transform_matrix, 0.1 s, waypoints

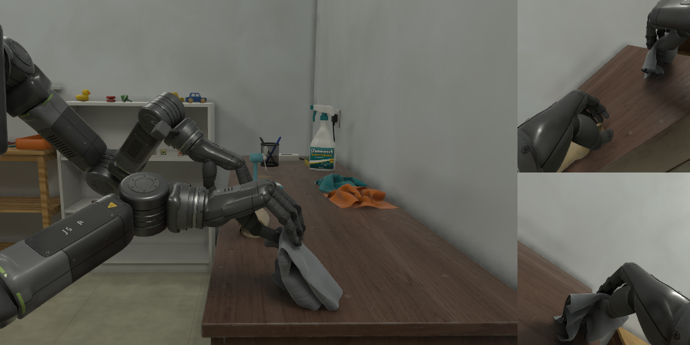R 594 -63 901, 75 3 -67, 67 2 75, 0, tips 15 35 125, 21 50 125, 5 49 125, -13 47 122, -28 49 109. L 495 143 892, 17 -1 -98, -98 7 -17, 20, tips 15 -29 124, 21 -64 125, 4 -64 125, -13 -65 122, -28 -66 110. Base. Camera 519 -664 1108, 4 98 -18, 100 -3 1
right matrix: -0.031 0.665 0.746 0.594 0.999 0.019 0.026 -0.063 0.003 0.746 -0.666 0.901; gripper: 0.000; thumb: 0.015 0.035 0.125; index: 0.021 0.050 0.125; middle: 0.005 0.049 0.125; ring: -0.013 0.047 0.122; little: -0.028 0.049 0.109
left matrix: -0.067 -0.982 0.174 0.495 -0.998 0.066 -0.012 0.143 0.001 -0.174 -0.985 0.892; gripper: 0.020; thumb: 0.015 -0.029 0.124; index: 0.021 -0.064 0.125; middle: 0.004 -0.064 0.125; ring: -0.013 -0.065 0.122; little: -0.028 -0.066 0.110
base: 0.000 0.000 0.000

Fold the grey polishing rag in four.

right matrix: -0.032 0.641 0.767 0.562 1.000 0.019 0.025 -0.061 0.001 0.767 -0.642 0.879; thumb: 0.017 0.057 0.116; index: 0.019 0.036 0.119; middle: 0.004 0.044 0.123; ring: -0.012 0.047 0.122; little: -0.028 0.050 0.109
left matrix: -0.075 -0.982 0.175 0.495 -0.997 0.074 -0.012 0.143 -0.001 -0.175 -0.985 0.892; little: -0.028 -0.067 0.110
